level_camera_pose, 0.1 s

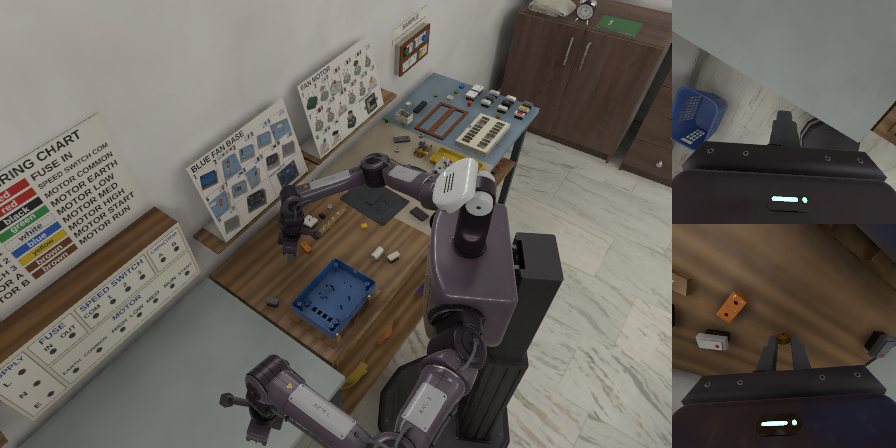R -248 1384 1054, -15 99 1, -7 0 -100, 19. L -252 1203 386, -20 98 -4, 21 8 97, 0. Base. Camera 1440, -5 76 65, 100 6 0
R438846514485599501493500400019 L437801347480598496521508597000 B500500500

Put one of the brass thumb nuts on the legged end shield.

R439845514471596499501499400000
